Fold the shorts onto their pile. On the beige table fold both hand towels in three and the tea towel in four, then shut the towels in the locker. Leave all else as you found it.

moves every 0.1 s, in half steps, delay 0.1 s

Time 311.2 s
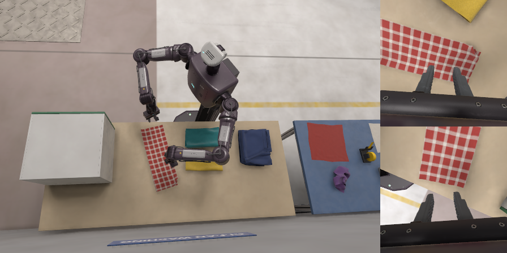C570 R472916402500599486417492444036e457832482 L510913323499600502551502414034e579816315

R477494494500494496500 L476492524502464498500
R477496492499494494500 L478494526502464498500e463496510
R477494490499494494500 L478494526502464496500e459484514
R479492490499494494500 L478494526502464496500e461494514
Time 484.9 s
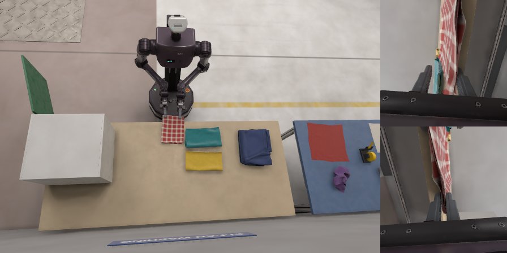C570 R498964425508509401500400491008e441940546 L528962423498508400500600508042e578941547

L500488500
L500492496
L499496492
L501498488
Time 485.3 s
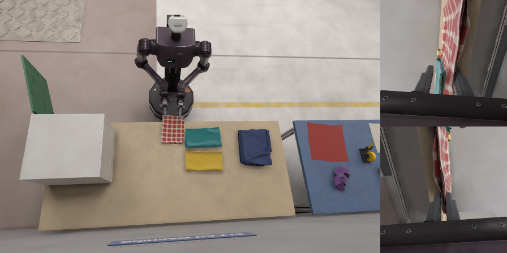C570 R498964426508509401500400491008e441940546 L528960423498508400500600508033e578941547

L501498492
hold
hold
L500500502500500500492
L500504502500500500486
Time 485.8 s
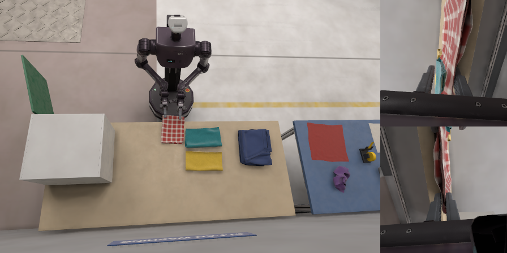C570 R498964425508509401500400491008e441940546 L528960421498508400500600508033e578942546

L500506502
L500504502500500500480
L500504502
L500506502500500500495
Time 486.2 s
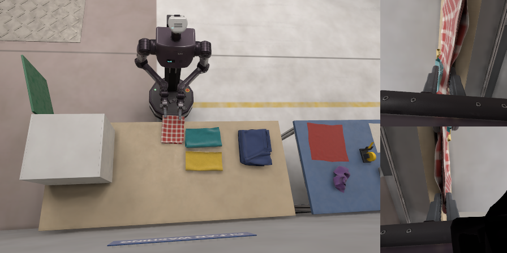C570 R498964425508509401500400491008e441940546 L528961421498509400500600509013e578942546

L500506502
L500504502500500500495
L500504502
L500504502
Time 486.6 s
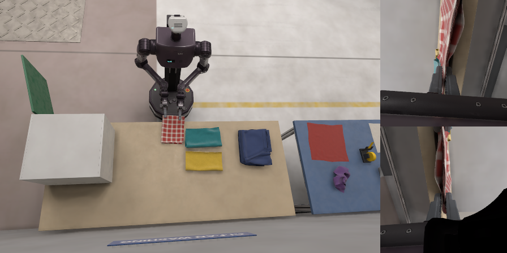C570 R498964425508509401500400491008e441940546 L528962421498509400500600509005e577942546

L500502500
hold
hold
hold
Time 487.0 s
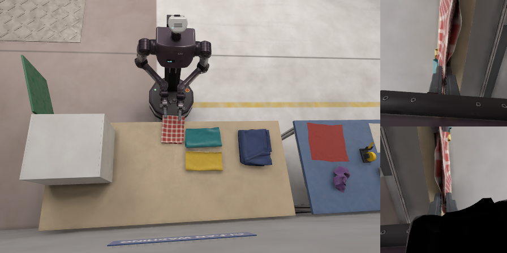C570 R498964425508509401500400491008e441940546 L528963421498509400500600509005e577942546

R500496502 L500496502
R500480500 L500482502
R500464498 L500466500
R500458498 L500460498
R500456496 L500460496
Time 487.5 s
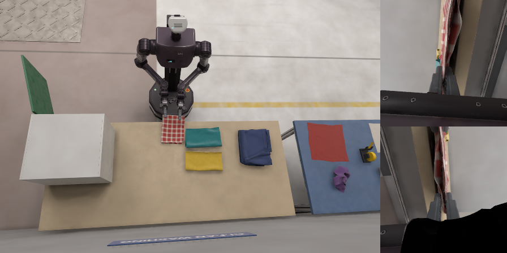C570 R498960425508509401500400491008e440940546 L528960420498509400500600509005e578942546

R501456494 L501460492
R501458492 L501460490
R501458488 L501460488
R499460488 L501462488
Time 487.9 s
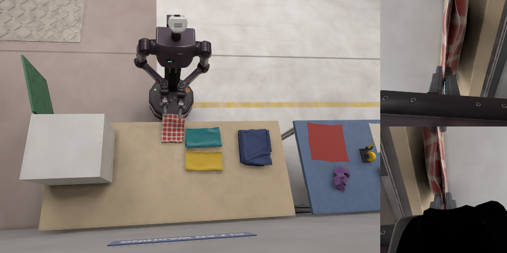C570 R498951424508509401500400491008e440940546 L528951419498509400500600509005e578942545

R499474494 L499478494
L500492500
hold
hold
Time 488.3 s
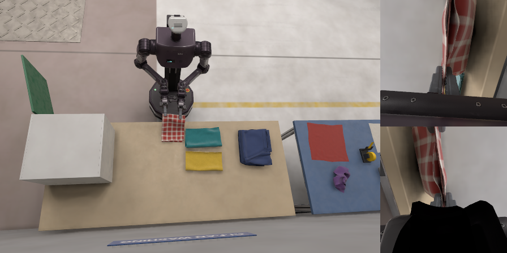C570 R498946422508509401500400491008e440940544 L528946417498509400500600509005e578942543

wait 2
R498494500 L498494500
R491474495 L492474497
R485452489 L485452491
R481442486 L479442490
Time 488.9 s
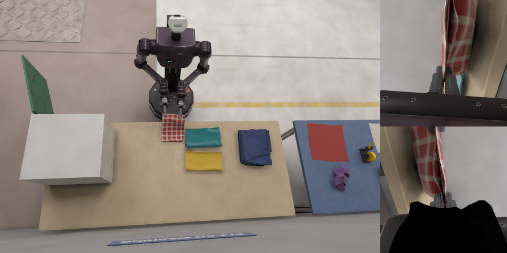C570 R497943421508509401500400491008e439940544 L527944416498509400500600509005e577942543

R477440486 L477444492
R475442488 L475444492
R473442490 L473446492
R471444491 L469448495
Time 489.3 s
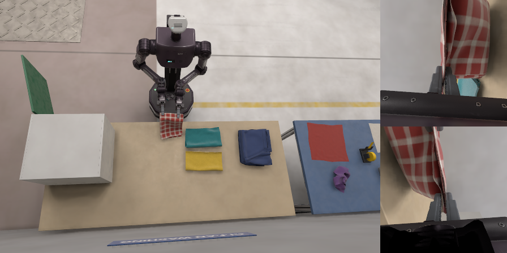C570 R492931418508509401500400491008e437940541 L522932414498509400500600509005e572943539

R471450491 L470452497
R480468496 L482470498
R494488501
hold
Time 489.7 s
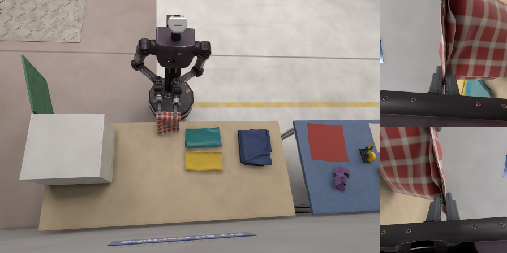C570 R486921415508509401500400491008e434939539 L516923412498509400500600509005e565943535

hold
R502498502
hold
hold
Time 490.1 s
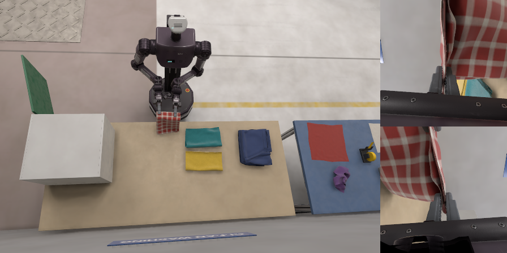C570 R486921415508509401500400491008e434939539 L517923412498509400500600509005e565943534

L502500504
hold
L502498502
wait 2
R500496502 L502496502
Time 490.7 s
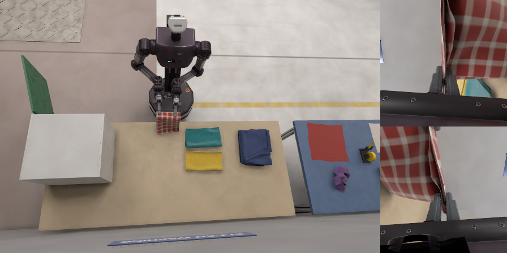C570 R486921415508509401500400491008e434939539 L517923412498509400500600509005e565943535

R500486502e500488500 L502486502e498488500
R502470502e500470500 L500470502e498470500
R502456502e502460498 L500454504e498458500
R500448504e502458498 L502448504e498458498
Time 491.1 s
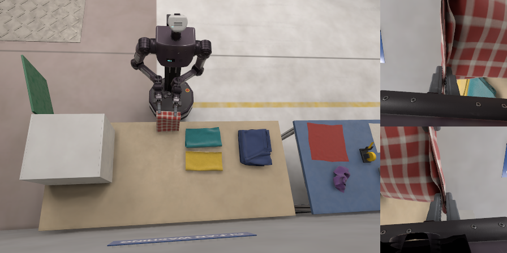C570 R486916415508509401500400491008e434936539 L517919412498509400500600509005e564940535

R500448504e502460498 L502450502e498460496
R502454502e502460498 L500454502e498460496
R502462500e500458498 L500462502e502460500
R500476502e496462502 L502476502e504464502
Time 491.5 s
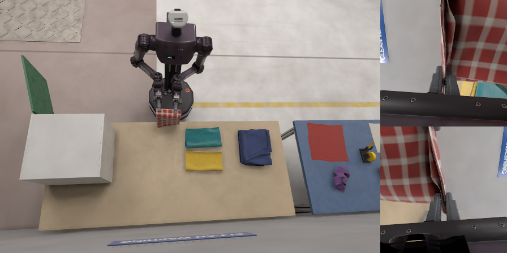C570 R486906415508509401500400491008e434927539 L517908412498509400500600509005e564931534

hold
hold
hold
hold
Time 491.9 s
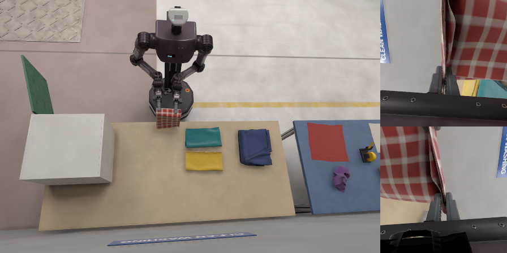C570 R486904416508509401500400491008e434922539 L517907412498509400500600509005e565926535

hold
R502498502
hold
hold
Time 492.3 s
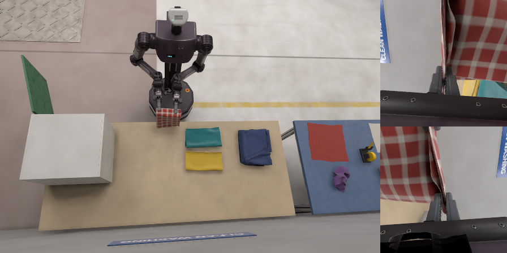C570 R486904415508509401500400491008e434922539 L517906412498509400500600509005e565926535

hold
hold
hold
hold
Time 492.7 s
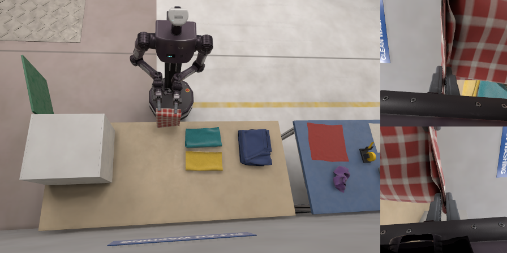C570 R486904415508509401500400491008e434922539 L517906412498509400500600509005e565926535

hold
hold
hold
hold
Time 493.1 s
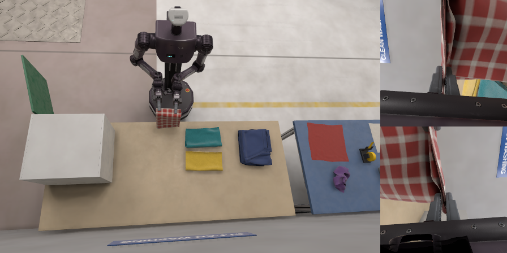C570 R486904415508509401500400491008e434922539 L517906412498509400500600509005e565926535

hold
hold
hold
hold
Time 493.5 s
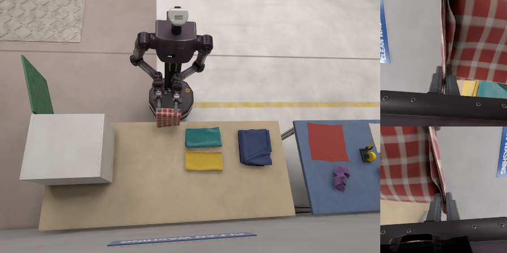C570 R486904415508509401500400491008e434922539 L517906412498509400500600509005e565926535

hold
hold
hold
hold
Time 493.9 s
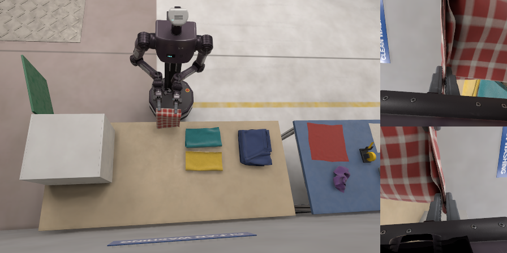C570 R486904415508509401500400491008e434922539 L517906412498509400500600509005e565926535

hold
hold
hold
hold
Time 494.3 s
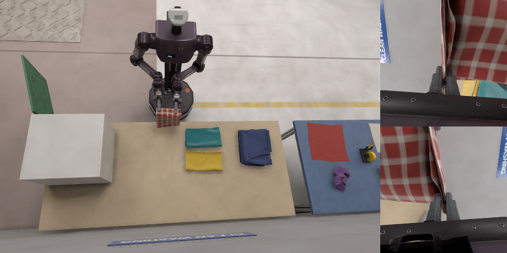C570 R486904415508509401500400491008e434922539 L517906412498509400500600509005e565926535

B500498500
B499494500
B499488500
B498482500
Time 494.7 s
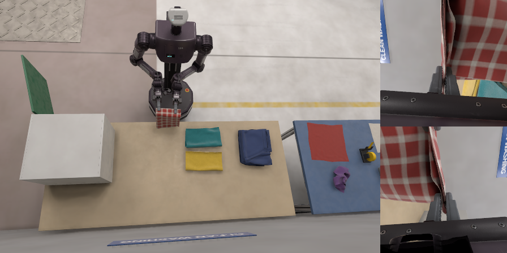C570 R485904415508509401500400491008e433922539 L516906412498509400500600509005e564926535

B498476500
B497471500
B497466500
B496461500
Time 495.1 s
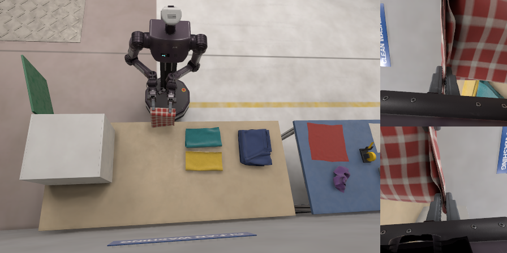C570 R474904416508509401500400491008e423922540 L504906413498509400500600509005e554926536

B496456500
B495451500
B495448500
B494444500
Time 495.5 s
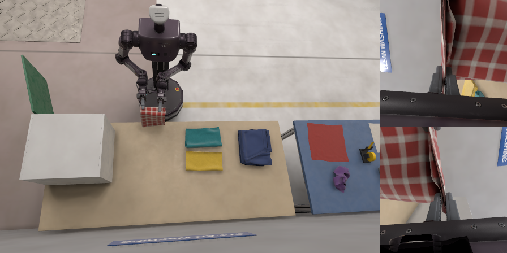C570 R454904417508509401500400491008e404922541 L484906414498509400500600509005e535926537

B494441500
B494439500
B494437500
B494435500
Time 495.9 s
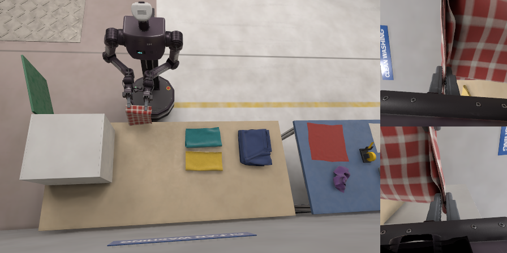C570 R427904419508509401500400491008e378922542 L458906416498509400500600509005e509926538

B493434500
B493434500
L500498504 B493434500
B494434499
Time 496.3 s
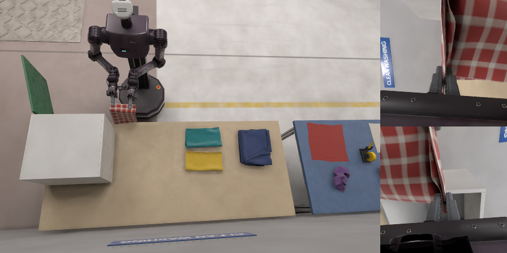C570 R398904421508509401500400491008e349922544 L429906418498509400500600509005e480926540

B494435499
B494437500
B494439500
B494442500
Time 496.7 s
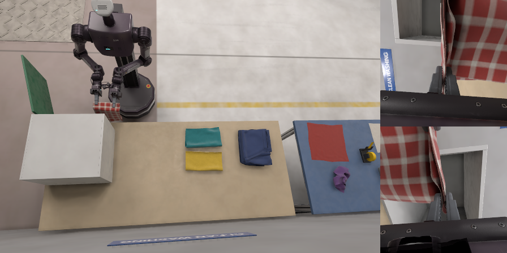C570 R369904423508509401500400491008e320922546 L400906420498509400500600509005e451926542

B494445500
B495449500
B496453500
B496457500
